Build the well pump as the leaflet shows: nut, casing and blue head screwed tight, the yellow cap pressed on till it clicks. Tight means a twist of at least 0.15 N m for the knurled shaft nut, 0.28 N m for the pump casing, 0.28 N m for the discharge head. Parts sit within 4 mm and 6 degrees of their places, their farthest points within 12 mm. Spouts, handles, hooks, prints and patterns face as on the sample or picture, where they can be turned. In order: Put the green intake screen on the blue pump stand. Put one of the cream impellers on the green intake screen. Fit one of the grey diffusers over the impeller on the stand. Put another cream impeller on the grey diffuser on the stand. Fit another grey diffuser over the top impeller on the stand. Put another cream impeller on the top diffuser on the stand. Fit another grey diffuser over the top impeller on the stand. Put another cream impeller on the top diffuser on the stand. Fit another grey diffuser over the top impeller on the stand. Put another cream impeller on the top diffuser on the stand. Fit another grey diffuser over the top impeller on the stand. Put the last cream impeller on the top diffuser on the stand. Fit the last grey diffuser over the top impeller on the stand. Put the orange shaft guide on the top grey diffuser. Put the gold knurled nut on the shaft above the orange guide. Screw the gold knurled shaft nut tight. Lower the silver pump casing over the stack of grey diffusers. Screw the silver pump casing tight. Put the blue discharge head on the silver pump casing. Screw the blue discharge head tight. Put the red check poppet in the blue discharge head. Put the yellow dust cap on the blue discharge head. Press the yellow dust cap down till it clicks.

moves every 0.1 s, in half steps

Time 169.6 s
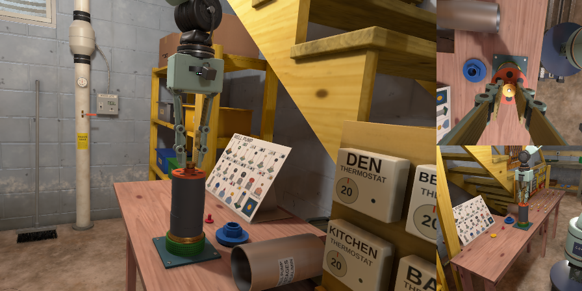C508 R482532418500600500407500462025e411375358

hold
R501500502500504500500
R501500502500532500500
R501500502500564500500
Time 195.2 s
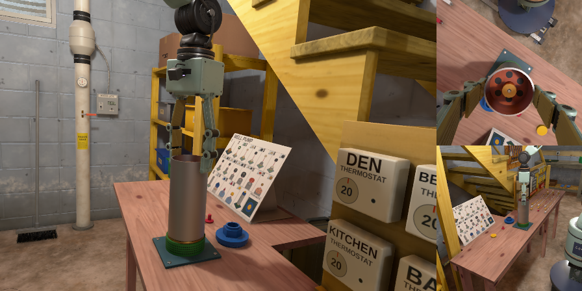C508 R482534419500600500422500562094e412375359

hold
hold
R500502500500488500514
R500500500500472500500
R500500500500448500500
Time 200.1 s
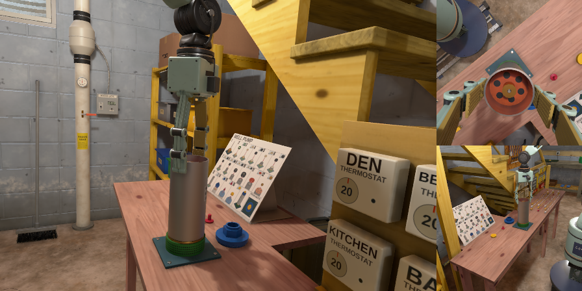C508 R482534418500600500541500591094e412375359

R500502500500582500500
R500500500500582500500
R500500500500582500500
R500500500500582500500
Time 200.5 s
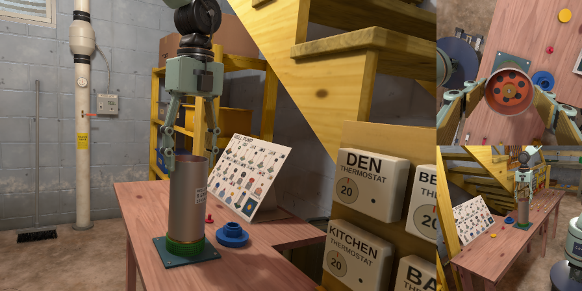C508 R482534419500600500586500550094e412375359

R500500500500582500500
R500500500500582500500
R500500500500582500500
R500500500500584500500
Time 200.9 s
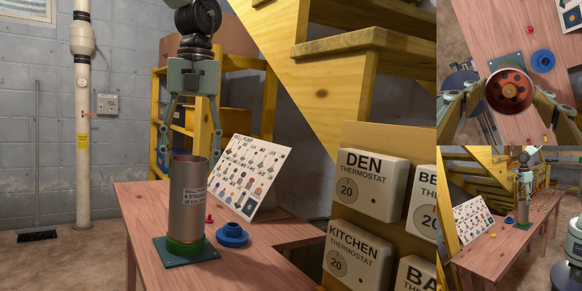C508 R482534419500600500600500491094e412375359

R500502500502582499500
R500502500502582499500
R500500500500582500500
R500500500498582501500
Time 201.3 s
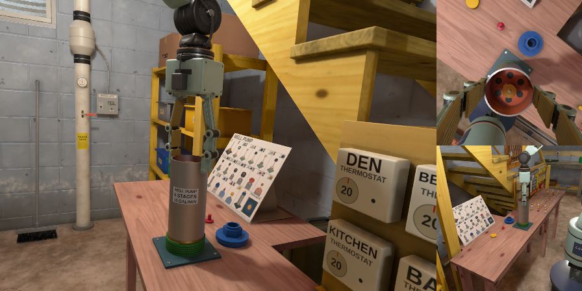C508 R482534418500600500576500435094e412375359

R500500500500582500500
R500500500500582500500
R500500500500582500500
R500500500500584500500
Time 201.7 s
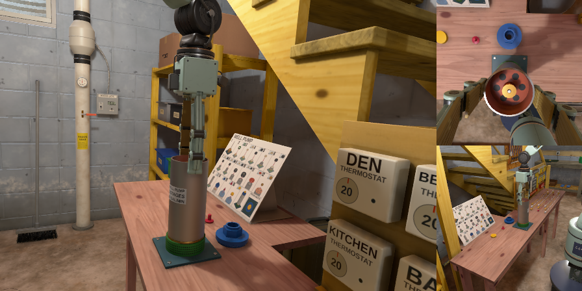C508 R482534418500600500525500403094e412375359

R500500500500584500500
R500500500500582500500
R500500500500582500500
R500502500500582500500
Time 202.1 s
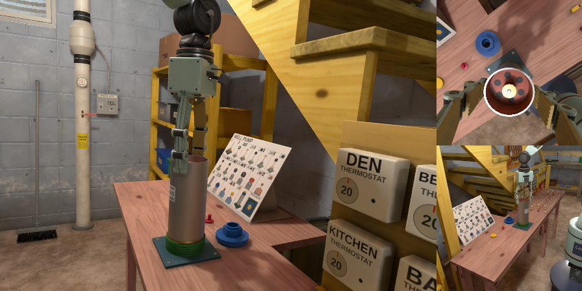C508 R482534418500600500464500407094e412375359

R500502500500582500500
R500500500501582502500
R500500500501582502500
R500500500500582500500
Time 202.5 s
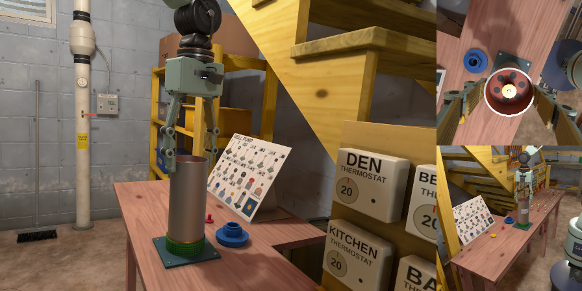C508 R482534418500600500417500445094e412375359

R500500500500582500500
R500500500500582500500
R500500500500582500500
R500502500500582500500
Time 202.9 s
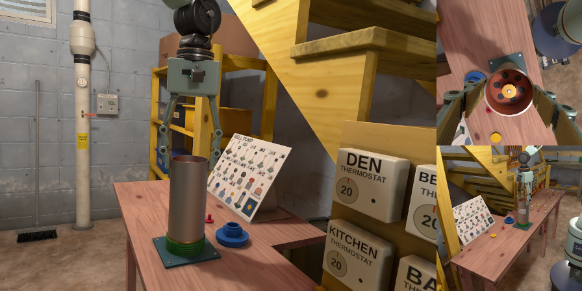C508 R482534418500600499400500503094e412375359

R500502500500582500500
R500502500502582499500
R500502500500582500500
R500500500500556500500
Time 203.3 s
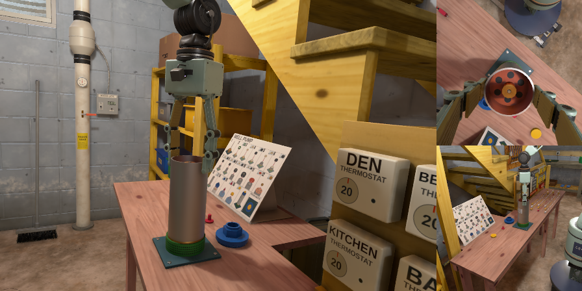C508 R482534418500600500419500559094e412375359

R500500500500522500500
hold
hold
R500500500500488500514
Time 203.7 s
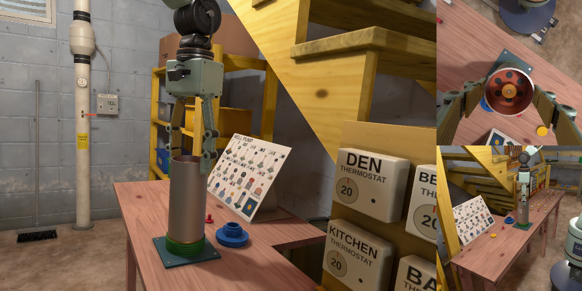C508 R482534418500600500421500561094e412375359

R500500500500472500500
R500500500500448500500
R500500500500428500500
R500500500500418500500
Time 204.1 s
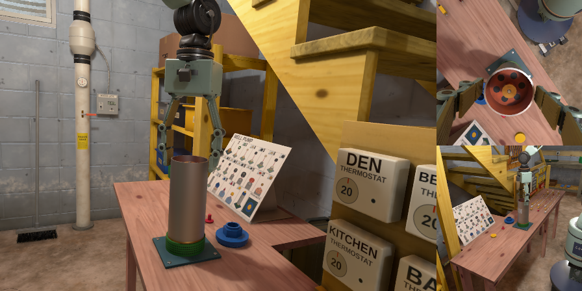C508 R482534418500600500403500524108e412375359

R500500500500416500500
R500500500500414500500
R500500500500416500500
R500500500500416500500
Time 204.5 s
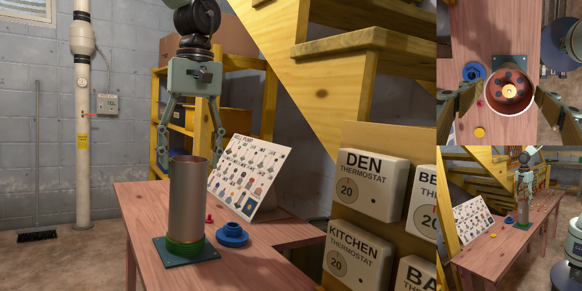C508 R482534418500600500407500463108e412375359

R500500500500416500500
R500500500500416500500
R500500500500416500500
R500500500500416500500
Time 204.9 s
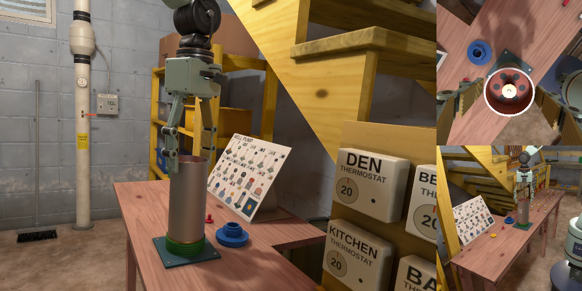C508 R482534418500600500446500416108e412375359

R500500500500418500500
R500500500500418500500
R500500500500416500500
R500500500500416500500
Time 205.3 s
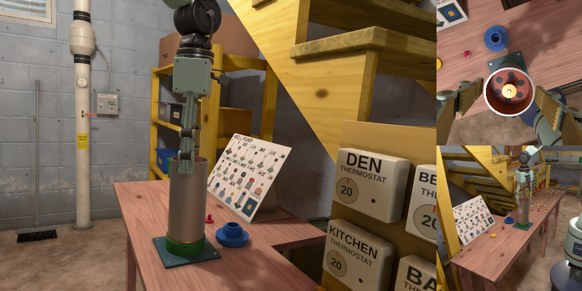C508 R482534418500600501505501400108e412375359

R500500500500416500500
R500500500500416500500
R500500500499416498500
R500500500499418498500
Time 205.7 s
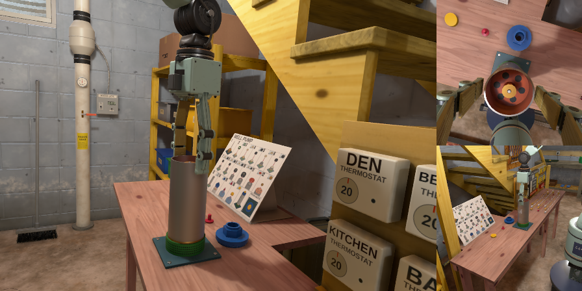C508 R482534418500600500562500422108e412375359

R500500500500418500500
R502502499500416500500
R500502500500416500500
R500500500500416500500
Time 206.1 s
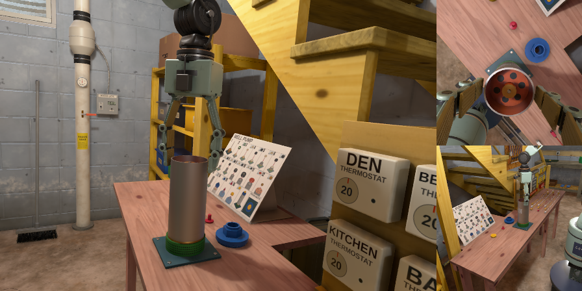C508 R482534418500600500596500472108e412375359

R500500500500416500500
R500500500500416500500
R500500500499416498500
R500500500499418498500
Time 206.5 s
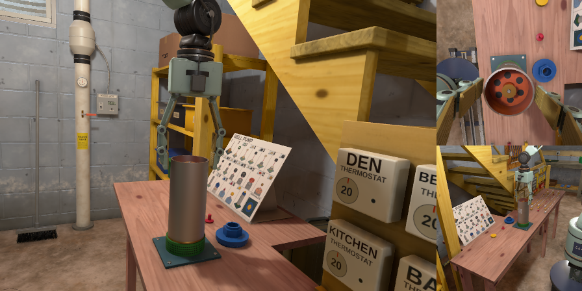C508 R482534418500600500594500533108e412375359

R500500500500416500500
R500500500500416500500
R500500500500416500500
R500498500500418500500
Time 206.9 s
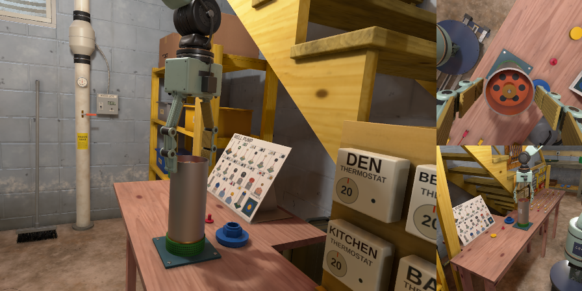C508 R482534418500600500558500581108e412375359

R500500500500416500500
R500500500500416500500
R500500500500416500500
R500500500500416500500
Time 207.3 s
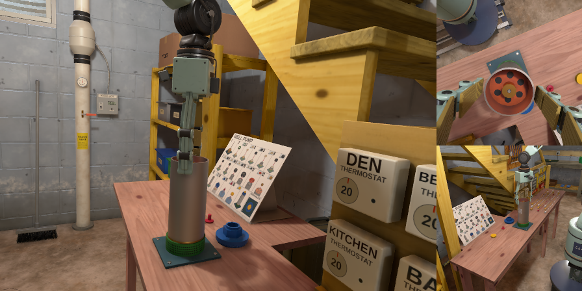C508 R482534418500600500500500600108e412375359

R500500500500416500478
R500500500500432500500
R500500500500454500500
R500500500500496500500
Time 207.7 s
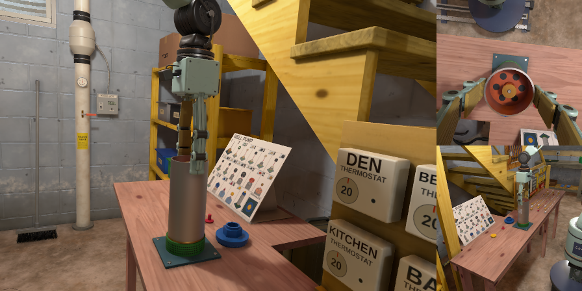C508 R482534418500600500458500591094e412375359

R500500500500544500500
R500500500500574500500
R500500500500582500500
R500500500500584500500
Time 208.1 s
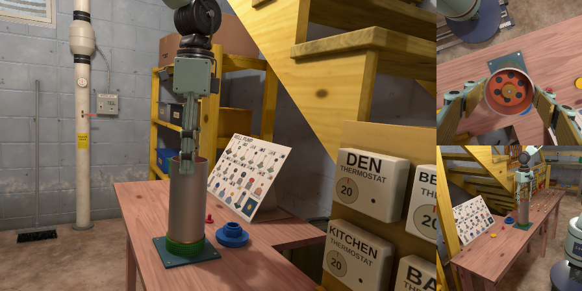C508 R482534418500600500509500600094e412375359

R500500500500582500500
R500500500500582500500
R500500500500580500500
R500500500500580500500
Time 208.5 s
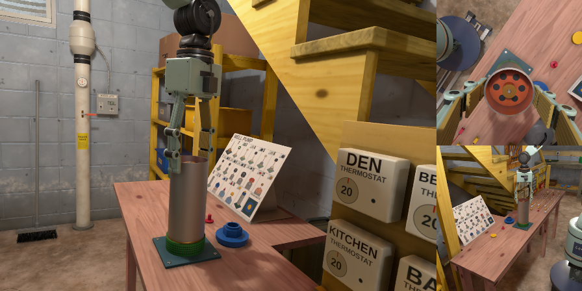C508 R482534418500600500565500576094e412375359

R500500500500580500500
R500500500500582500500
R500500500500582500500
R500500500500582500500
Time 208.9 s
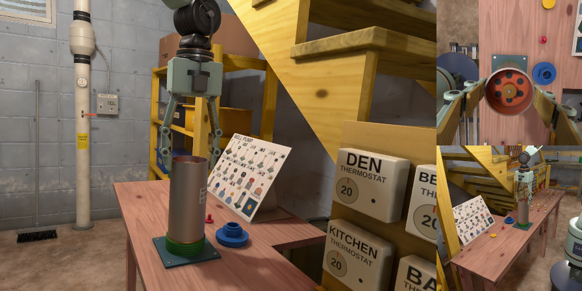C508 R482534419500600500596500527094e412375359

R500500500500584500500
R501500497500590500500
R499500498501592502500
R500500496500592500500
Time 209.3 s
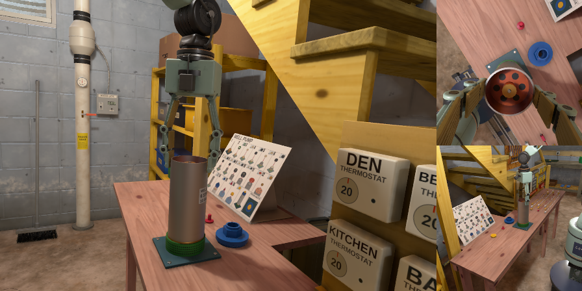C508 R482534418500600499596500471094e412376359

R500502500502594499500
R501502502503592501500
R500500500501592502500
R503500501500590500500
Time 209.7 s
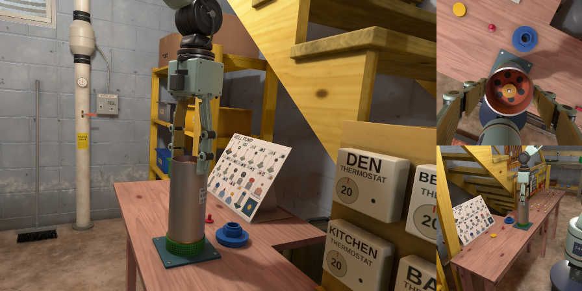C508 R482534419500600500562500421094e412375359

R503500501499594498500
R499500498500592500500
R500500500500592500500
R499500498501588502500
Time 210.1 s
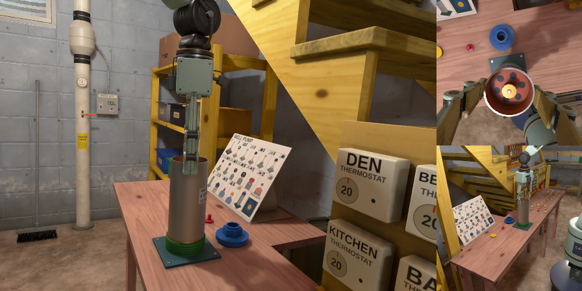C508 R482534418500600500513500401095e412375359

R500500500500592500500
R502502499500592500500
R502502499500592500500
R500502500498592501500
